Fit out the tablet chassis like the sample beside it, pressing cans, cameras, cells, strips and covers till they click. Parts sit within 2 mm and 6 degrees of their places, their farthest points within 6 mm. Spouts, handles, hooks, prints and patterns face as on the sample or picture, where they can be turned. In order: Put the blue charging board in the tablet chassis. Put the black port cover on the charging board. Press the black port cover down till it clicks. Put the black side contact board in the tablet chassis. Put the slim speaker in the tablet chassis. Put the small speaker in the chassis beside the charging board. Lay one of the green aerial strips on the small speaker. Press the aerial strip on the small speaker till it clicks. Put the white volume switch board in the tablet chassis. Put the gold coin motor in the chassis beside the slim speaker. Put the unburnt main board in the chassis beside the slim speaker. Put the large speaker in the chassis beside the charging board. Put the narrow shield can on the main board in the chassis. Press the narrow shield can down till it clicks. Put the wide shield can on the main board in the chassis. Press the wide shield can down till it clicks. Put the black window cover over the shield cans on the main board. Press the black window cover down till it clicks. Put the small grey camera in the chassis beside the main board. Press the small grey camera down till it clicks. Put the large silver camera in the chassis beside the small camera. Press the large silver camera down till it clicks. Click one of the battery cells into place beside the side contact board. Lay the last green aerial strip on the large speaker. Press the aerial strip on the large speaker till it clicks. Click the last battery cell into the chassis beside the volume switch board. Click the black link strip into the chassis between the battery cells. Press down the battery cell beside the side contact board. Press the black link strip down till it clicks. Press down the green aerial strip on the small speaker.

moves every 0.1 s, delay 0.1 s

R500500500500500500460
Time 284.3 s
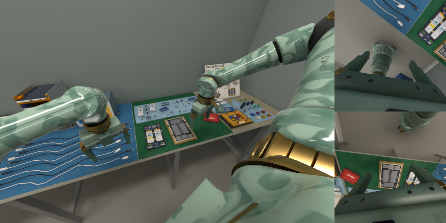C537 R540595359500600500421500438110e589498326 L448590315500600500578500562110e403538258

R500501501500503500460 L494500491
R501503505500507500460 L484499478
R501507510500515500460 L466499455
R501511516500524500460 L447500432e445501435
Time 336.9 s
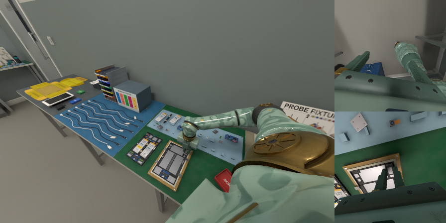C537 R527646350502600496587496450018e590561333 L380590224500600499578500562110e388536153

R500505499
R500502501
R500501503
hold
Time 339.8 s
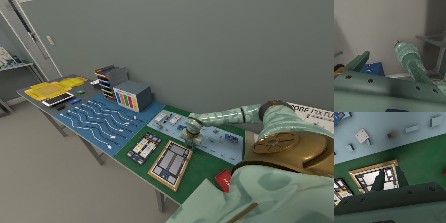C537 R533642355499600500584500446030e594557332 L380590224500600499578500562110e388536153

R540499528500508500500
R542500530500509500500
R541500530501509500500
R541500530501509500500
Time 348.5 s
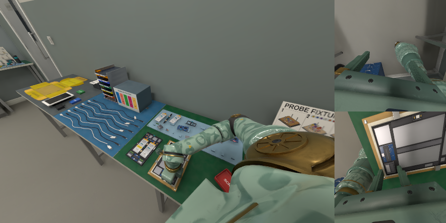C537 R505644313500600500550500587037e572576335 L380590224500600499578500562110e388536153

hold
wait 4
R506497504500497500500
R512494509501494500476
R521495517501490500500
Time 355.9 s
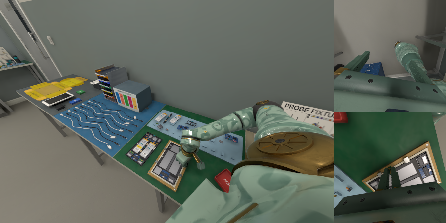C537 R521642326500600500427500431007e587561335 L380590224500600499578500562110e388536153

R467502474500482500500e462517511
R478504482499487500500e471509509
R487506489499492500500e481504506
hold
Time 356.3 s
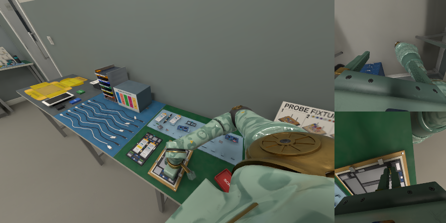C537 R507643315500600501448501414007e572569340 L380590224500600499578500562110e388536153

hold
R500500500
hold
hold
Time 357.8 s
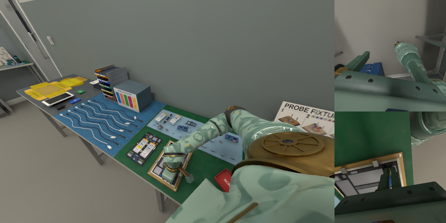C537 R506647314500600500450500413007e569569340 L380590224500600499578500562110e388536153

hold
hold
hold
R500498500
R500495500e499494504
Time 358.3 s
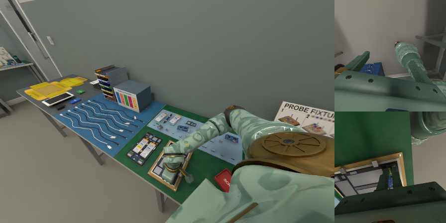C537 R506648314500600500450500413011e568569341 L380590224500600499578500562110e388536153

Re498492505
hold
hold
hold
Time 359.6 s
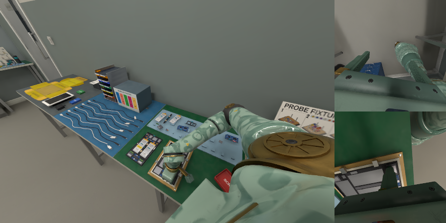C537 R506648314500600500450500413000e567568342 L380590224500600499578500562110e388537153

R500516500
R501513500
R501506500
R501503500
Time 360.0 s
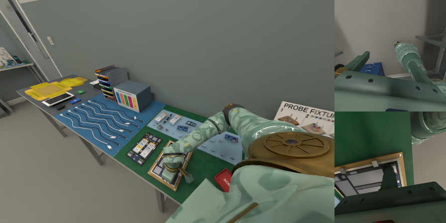C537 R505648314500600500450500413000e567568342 L380590224500600499578500562110e388536153

R501503500
hold
hold
hold
R501498500
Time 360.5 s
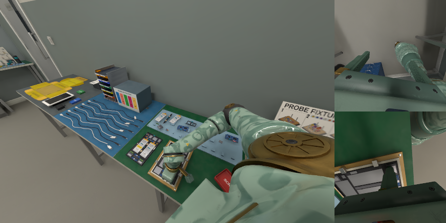C537 R506647314500600500450500413000e567567342 L380590224500600499578500562110e388536153

R501493501
R504488505500503500500
R510486510500507500513
R519491519500514500500
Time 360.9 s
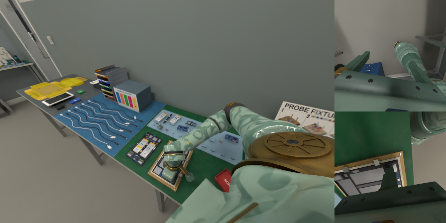C537 R506645315500600500449500414000e569566342 L380590224500600499578500562110e388536152

R527496528500519500500
R534499535500523500500
R537500539500526500500
R538500540500528500500
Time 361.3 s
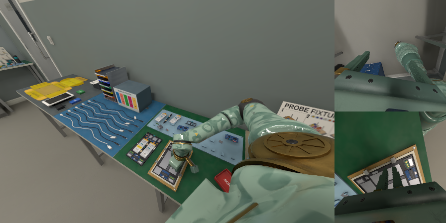C537 R516642325500600500429500429013e581559339 L380590224500600499578500562110e388536152

R538500539500527500500
R538500540501527500500
R539500540501527500500
R538500539500527500500
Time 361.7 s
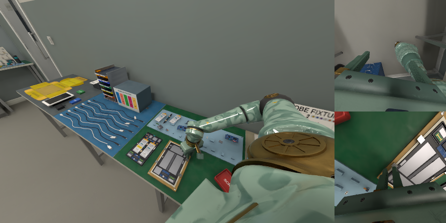C537 R530642340500600499409499458013e594551333 L380590224500600499578500562110e388536153

R538499540500527500500
R538499540500527500500
R538500539500527499500
R538500539501527499500
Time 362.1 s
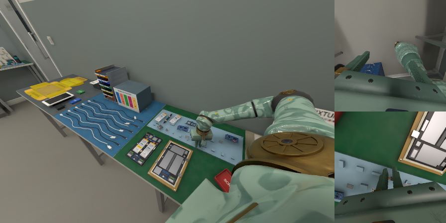C537 R548642359499600499400499501013e599546330 L380590224500600499578500562110e388536153

R537500538501526500500
R534502534501523500500
R527505528501518500500
R518510519500513499500
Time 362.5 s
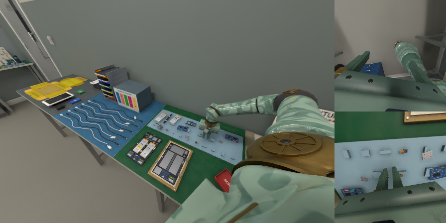C537 R562643375499600500407499538013e600546329 L380590224500600499578500562110e388536153

R511514511500508499500
R504511504
R501504501
hold
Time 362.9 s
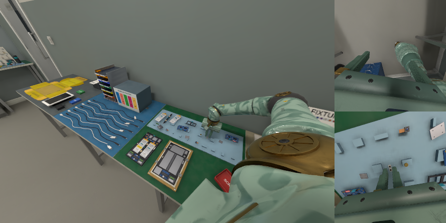C537 R568647381499600500413500550013e597549331 L380590224500600499578500562110e388536152

hold
hold
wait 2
R500504499
R500507499
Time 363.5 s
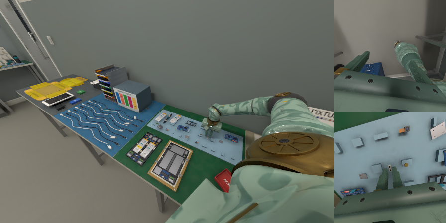C537 R568647381499600500413500549013e597549331 L380590224500600499578500562110e388536153

R500508499
R500506500
R500504500
hold
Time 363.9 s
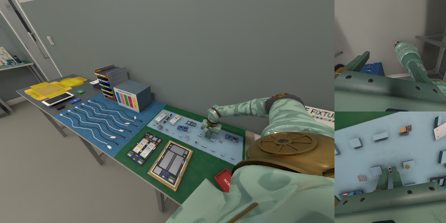C537 R568650380500600500413500549013e596550331 L380590224500600499578500562110e388536153

R500500500
hold
hold
R500500500500500500494
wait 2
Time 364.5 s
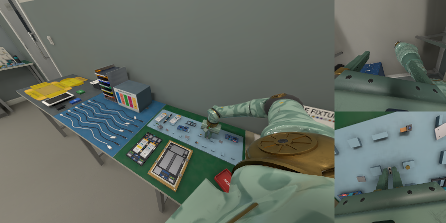C537 R568651381499600500413500549006e596551332 L380590224500600499578500562110e388536153

hold
R500499500
R500497500
R498489497
R493478493
R486476486
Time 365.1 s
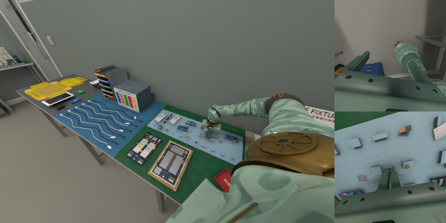C537 R567649380499600500413500549006e597550331 L380590224500600499578500562110e388536152

R477484478
R470494471
R465498466
R463500464
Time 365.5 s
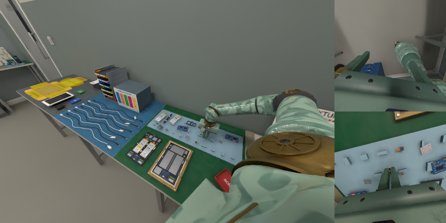C537 R559642372500600500413500549006e600546329 L380590224500600499578500562110e388536153

R462500463
R461500463500500501500
R462500463e489509508
R462500463e486510510
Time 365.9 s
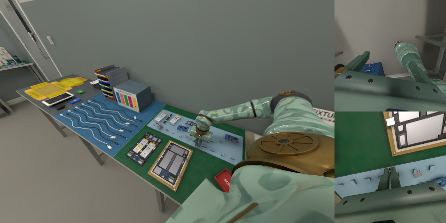C537 R543642357500600501413499549006e598548330 L380590224500600499578500562110e388536153

R462499464e483513511
R465501466e481515511
R470502471
R478504478
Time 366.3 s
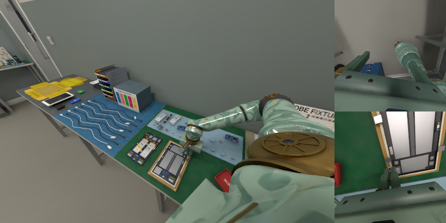C537 R528642342500600501413499549006e592553335 L380590224500600499578500562110e388536153

R486507485
R493507492
R497504497
hold
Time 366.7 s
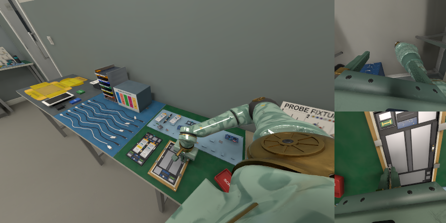C537 R522645335500600500413500549006e586558337 L380590224500600499578500562110e388536153

hold
hold
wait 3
R500503500
R500507500
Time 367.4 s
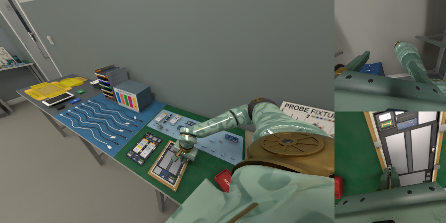C537 R521645335500600500413499549006e586558337 L380590224500600499578500562110e388536153

R500508500
R500506499
hold
R500501500500500500505
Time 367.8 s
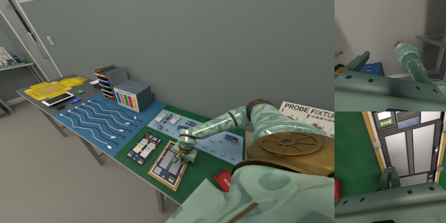C537 R521648335500600500413500549006e585559337 L380590224500600499578500562110e388536153

hold
R501501500
hold
R501500500
R501497500
R501493500500500500509
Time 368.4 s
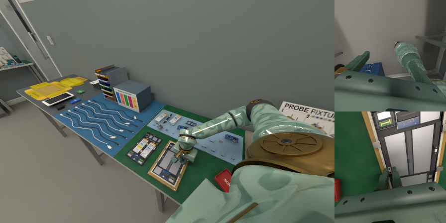C537 R521648335500600500413499549011e585559337 L380590224500600499578500562110e388536153

R500490500
R500490500
R500494500
hold
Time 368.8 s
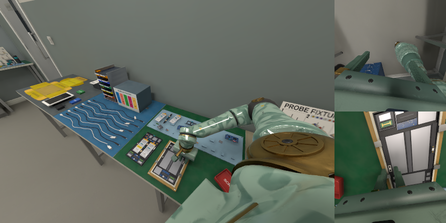C537 R521644335500600500413499549020e586558337 L380590224500600499578500562110e388536153

hold
hold
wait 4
R504496505500505500500
R508493511500510500494
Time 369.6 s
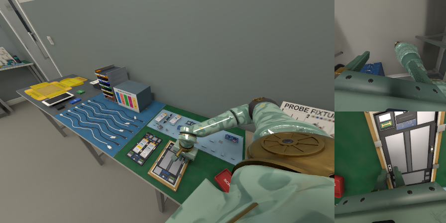C537 R521644335500600500413500550020e586557337 L380590224500600499578500562110e388536153

R515495520500518500500
R521498528500526500500
R527499535500532500500
R529500538500535500500
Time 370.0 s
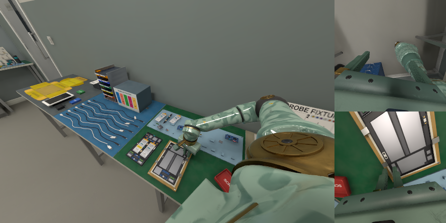C537 R528642344500600500432500573014e591554335 L380590224500600499578500562110e388536153

R530500540500536500500
R530500541500537500500
R529499540500536500500
R530500540501536499500
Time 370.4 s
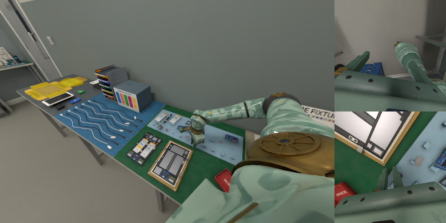C537 R540642361499600499478500597014e595550332 L380590224500600499578500562110e388536153

R530499540501537499500
R529500539501536500500
R526501534501531500500
R521503527500525500500
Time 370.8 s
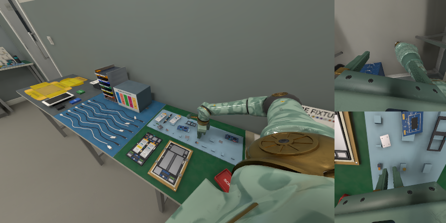C537 R551642376499600500524500597014e595550332 L380590224500600499578500562110e388536153

R514505518500517500500
R508506511501510499500
R504504505501504499500
hold
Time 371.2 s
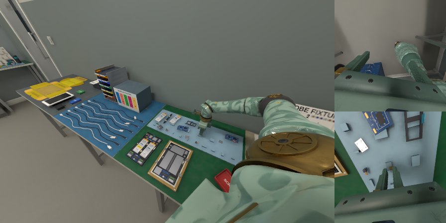C537 R557644384499600500550501587014e593552333 L380590224500600499578500562110e388536152

hold
hold
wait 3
R500504500
R500507500500501500500
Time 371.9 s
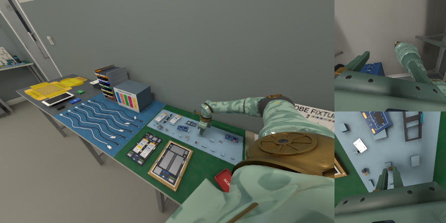C537 R557645385500600500550500586014e593553334 L380590224500600499578500562110e388536153

R500508499
R501506500
hold
R500501500
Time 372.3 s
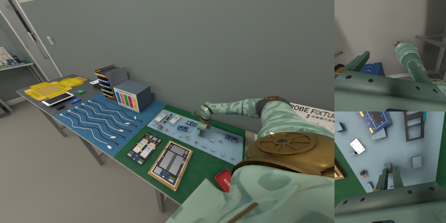C537 R558648385500600500551500586014e592554334 L380590224500600499578500562110e388536153

R499501499
hold
hold
hold
R501499500500500500494
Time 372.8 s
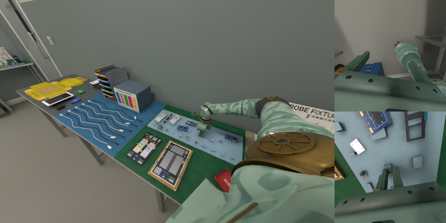C537 R557648385500600500551500586014e592555334 L380590224500600499578500562110e388536153

hold
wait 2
R500499500
R500497500
R498492497
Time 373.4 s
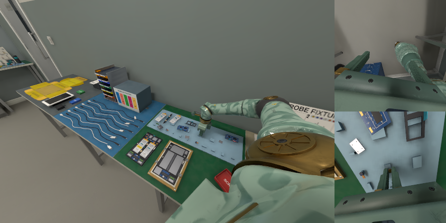C537 R557648385500600500551500586009e592554334 L380590224500600499578500562110e388536153

R494485493
R488484485
R480489476
R474495469500499501500
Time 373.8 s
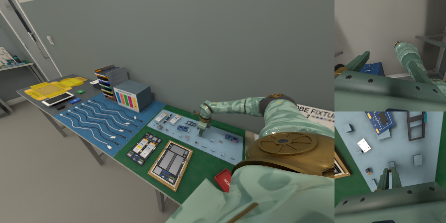C537 R555643382500600500551500586009e594551333 L380590224500600499578500562110e388536153

R470499464
R468500461
R467500460
R468500461
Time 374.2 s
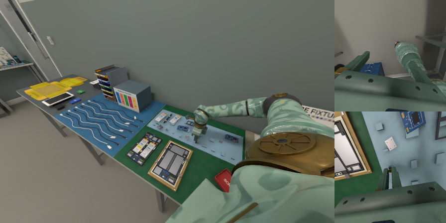C537 R543642367499600501550500586009e595551332 L380590224500600499578500562110e388536153

R467500460e491506506
R470501464499499500500
R475502469
R482505476
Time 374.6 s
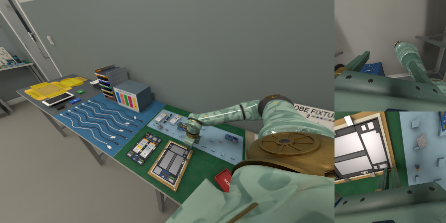C537 R530642351500600501550500587009e592553334 L380590224500600499578500562110e388536153

R488508484
R494507492
R497504497
hold
